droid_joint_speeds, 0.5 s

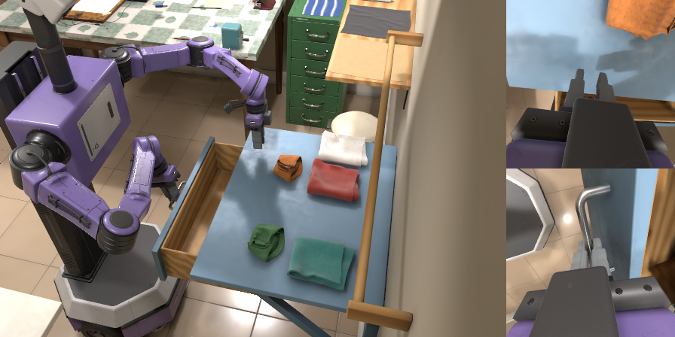R joints 74 23 80 129 -91 -113 55, 325 -9 707, 30 -1 -95, 95 -1 30, 10. L joints 82 43 103 91 -58 -111 83, 563 178 832, 7 -10 -99, 0 -99 10, 22. Torso joints 602. Base. Camera 868 -971 1865, -20 69 -70, 97 25 -3

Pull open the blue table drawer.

[-0.03, 0.00, 0.05, 0.03, 0.21, 0.03, -0.02, 0.93, 0.00, 0.00, 0.00, 0.00, 0.00, 0.00, 0.00, 0.77, -0.002, 0.000, 0.000, 0.000]
